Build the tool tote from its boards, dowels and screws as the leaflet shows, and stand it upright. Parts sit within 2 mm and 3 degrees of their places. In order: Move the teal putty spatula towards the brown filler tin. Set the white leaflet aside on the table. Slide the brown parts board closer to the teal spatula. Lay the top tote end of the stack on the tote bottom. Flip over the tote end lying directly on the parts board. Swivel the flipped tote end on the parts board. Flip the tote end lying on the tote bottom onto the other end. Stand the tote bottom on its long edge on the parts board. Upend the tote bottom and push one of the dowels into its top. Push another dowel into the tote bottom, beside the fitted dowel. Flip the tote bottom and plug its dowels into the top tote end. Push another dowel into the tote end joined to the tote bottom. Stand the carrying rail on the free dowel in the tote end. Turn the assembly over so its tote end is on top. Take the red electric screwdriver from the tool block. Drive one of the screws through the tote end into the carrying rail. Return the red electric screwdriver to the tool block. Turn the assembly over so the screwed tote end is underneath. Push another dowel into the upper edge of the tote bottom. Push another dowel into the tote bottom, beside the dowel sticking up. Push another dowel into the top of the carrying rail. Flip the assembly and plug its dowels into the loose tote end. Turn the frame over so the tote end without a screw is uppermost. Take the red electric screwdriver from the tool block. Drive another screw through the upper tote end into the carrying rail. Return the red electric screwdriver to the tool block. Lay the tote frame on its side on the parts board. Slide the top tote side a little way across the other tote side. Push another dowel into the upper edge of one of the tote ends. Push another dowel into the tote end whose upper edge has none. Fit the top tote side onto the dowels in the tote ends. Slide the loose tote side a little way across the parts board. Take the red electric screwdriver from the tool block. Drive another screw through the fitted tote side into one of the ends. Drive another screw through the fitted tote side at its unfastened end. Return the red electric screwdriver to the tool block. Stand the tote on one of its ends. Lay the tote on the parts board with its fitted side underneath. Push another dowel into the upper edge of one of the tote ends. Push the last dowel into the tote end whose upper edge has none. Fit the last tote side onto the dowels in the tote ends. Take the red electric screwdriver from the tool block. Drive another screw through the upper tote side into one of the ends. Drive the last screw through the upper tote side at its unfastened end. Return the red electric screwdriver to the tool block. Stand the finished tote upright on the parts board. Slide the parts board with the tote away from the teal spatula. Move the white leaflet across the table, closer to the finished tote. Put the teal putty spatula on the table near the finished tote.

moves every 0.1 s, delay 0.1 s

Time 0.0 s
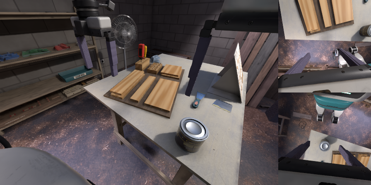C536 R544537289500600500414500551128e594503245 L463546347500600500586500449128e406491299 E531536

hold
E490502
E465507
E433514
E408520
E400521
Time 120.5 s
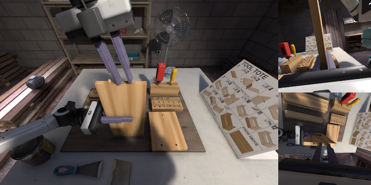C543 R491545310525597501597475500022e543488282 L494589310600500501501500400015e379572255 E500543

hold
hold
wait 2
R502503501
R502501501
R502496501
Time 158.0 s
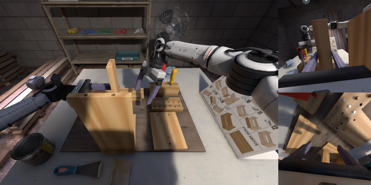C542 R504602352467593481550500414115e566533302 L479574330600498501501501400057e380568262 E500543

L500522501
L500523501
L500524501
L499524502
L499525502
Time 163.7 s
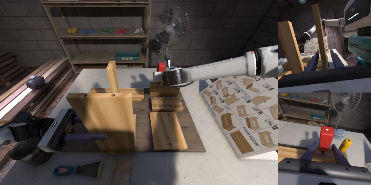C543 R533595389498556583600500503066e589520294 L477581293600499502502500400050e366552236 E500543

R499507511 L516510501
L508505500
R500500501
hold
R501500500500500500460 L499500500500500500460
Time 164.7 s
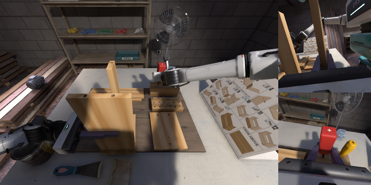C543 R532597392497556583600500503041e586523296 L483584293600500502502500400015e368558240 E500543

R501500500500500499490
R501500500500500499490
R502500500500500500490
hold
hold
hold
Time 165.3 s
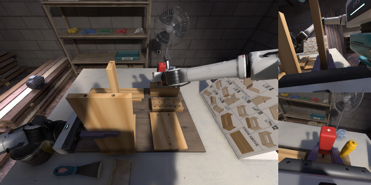C543 R533597392496556583600501504042e587524296 L483584293600500502502500400015e368558240 E500543

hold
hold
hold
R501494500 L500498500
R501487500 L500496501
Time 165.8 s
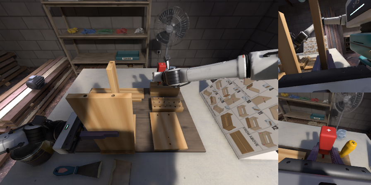C543 R533597392496556583600501504042e587524296 L483584293600500502502500400015e368558240 E500543

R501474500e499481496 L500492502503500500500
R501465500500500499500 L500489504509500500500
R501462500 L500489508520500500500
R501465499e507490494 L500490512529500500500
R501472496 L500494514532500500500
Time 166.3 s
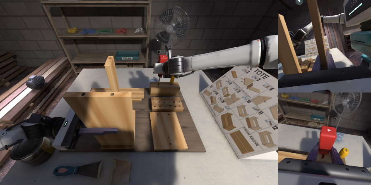C543 R533584392497556583600500503042e588514293 L483580295600499502502514401018e368558241 E500543

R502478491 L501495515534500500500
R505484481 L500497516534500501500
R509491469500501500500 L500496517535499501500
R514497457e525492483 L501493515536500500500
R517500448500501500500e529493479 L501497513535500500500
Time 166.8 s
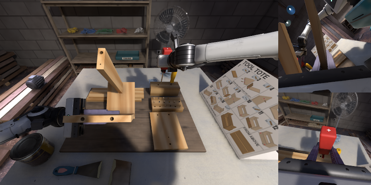C543 R536573384498556583600500503042e596510287 L483578304600500502501569428015e371563244 E500543

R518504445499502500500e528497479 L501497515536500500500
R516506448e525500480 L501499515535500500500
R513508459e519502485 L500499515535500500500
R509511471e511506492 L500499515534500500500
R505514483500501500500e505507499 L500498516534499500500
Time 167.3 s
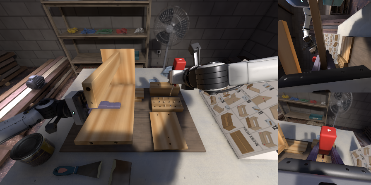C543 R544576357499556583600500501042e610509277 L483578312600500500501599485015e375570249 E500543

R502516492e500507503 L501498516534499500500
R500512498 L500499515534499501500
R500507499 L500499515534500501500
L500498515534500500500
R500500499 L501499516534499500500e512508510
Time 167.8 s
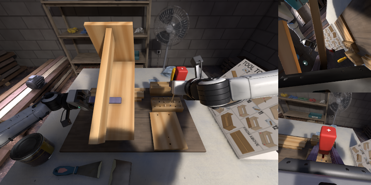C543 R546582353500557582600500500042e611512277 L483578321600501500500588548015e381577254 E500543

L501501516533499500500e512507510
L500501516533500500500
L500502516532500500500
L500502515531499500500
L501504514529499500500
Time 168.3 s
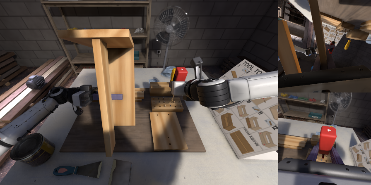C543 R546583353500557582600500500042e611512278 L483579330600500500500540592015e389583260 E500543

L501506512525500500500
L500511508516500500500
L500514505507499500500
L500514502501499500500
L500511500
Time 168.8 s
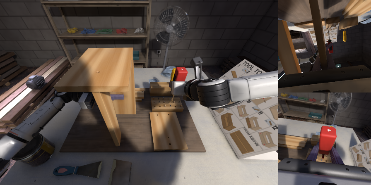C543 R546583353500557582600500500042e611512278 L483585336600500500500498600015e396587263 E500543

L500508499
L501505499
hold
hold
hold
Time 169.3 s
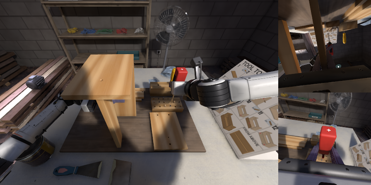C543 R546583353500557582600500500042e611512278 L483589336600500501499498600015e397588262 E500543

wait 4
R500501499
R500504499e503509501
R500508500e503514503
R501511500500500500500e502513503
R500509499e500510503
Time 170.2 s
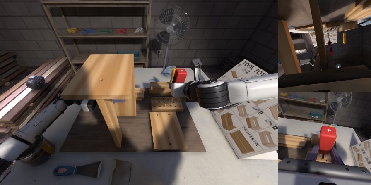C543 R546585353500557582600500500042e612516278 L483589336600501501499498600015e397588262 E500543

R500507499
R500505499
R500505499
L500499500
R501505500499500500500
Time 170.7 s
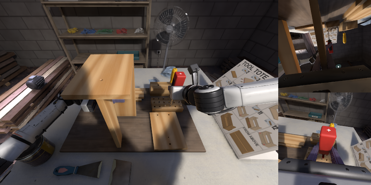C543 R546588353500556583600500500042e612519280 L483589336600500501499498600015e397588263 E500543

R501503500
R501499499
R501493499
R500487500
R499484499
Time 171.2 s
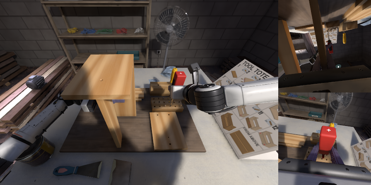C543 R546587353500557582600500500042e612518279 L483589336600500501499499600015e397588262 E500543

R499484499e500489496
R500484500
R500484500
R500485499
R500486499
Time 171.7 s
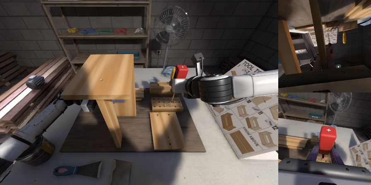C543 R546579353500557582600500500042e613514276 L483589336600500501499498600015e397588262 E500543

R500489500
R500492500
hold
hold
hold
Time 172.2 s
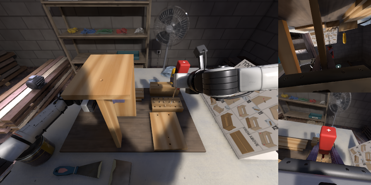C543 R546575353500557582600500500042e613512275 L483589336600500501499498600015e397588262 E500543

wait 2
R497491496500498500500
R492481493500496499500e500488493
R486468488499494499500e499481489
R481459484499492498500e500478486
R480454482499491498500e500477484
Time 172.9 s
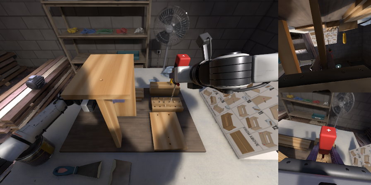C543 R541565349495558581600499508042e614507272 L483589336600500501499499600015e397588262 E500543

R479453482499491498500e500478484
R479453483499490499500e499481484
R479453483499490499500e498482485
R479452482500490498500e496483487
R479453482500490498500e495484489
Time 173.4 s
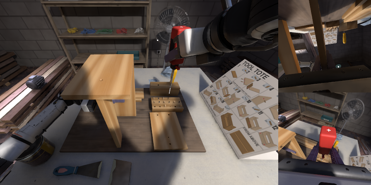C543 R530539339482560578596495526042e613496264 L483589336600500501499498600015e397588263 E500543

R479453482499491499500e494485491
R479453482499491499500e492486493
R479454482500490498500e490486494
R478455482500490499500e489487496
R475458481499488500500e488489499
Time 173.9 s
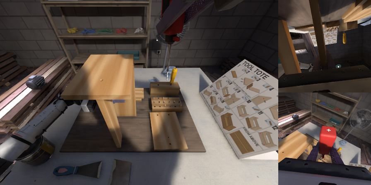C543 R518514329470562572590492544042e609487259 L483589336600500501499498600015e397588262 E500543

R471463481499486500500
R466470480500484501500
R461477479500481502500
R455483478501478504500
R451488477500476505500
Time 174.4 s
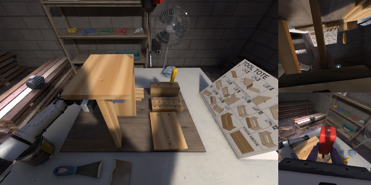C543 R499497318449563558572494569042e602483261 L483589336600501501499498600015e397588263 E500543

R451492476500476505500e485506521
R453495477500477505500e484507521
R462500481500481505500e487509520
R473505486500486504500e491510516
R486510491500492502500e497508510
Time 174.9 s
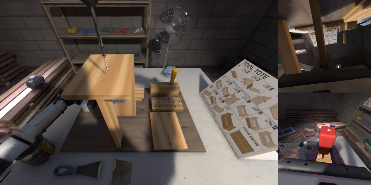C543 R475495307425558532539499592042e594487273 L483589336600501501499498600015e397588263 E500543

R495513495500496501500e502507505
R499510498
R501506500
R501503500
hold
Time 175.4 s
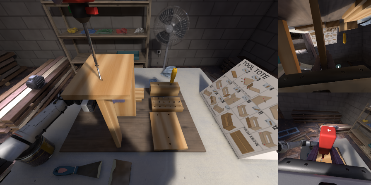C543 R472500305422557528533500594042e594490276 L483589336600501501499498600015e397588262 E500543

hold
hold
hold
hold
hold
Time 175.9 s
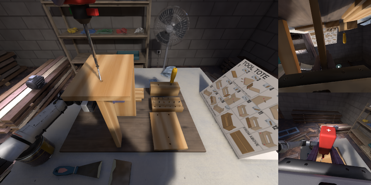C543 R472500305422557528533500594042e594490276 L483589336600501501499498600015e397588262 E500543

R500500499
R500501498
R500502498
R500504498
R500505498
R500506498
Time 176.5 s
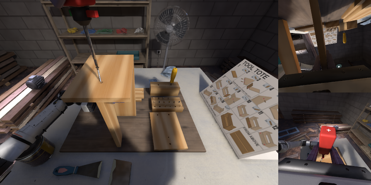C543 R472501305422557528533499594042e594490276 L483589336600501501499496600015e397588262 E500543

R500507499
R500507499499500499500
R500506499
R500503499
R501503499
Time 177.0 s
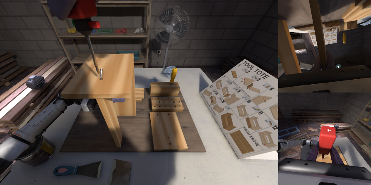C543 R472505304423558527533500594042e595491276 L483589336600500501499499600015e397588263 E500543

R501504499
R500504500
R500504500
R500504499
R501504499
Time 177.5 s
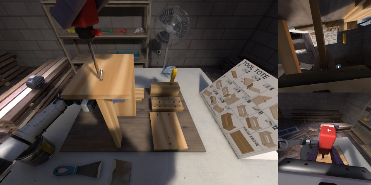C543 R472508304423557527533500594042e595492276 L483589336600500501499498600015e397588262 E500543

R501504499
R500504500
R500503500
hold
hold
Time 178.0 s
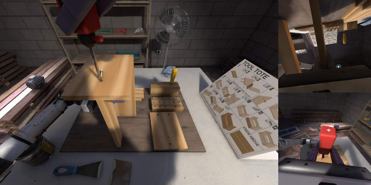C543 R472510304423557527533500594042e596493277 L483590336600500501499498600015e397588263 E500543

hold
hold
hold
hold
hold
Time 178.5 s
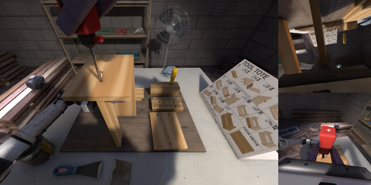C543 R472510304423558527533501594042e596493277 L483589336600500501499498600015e397588263 E500543

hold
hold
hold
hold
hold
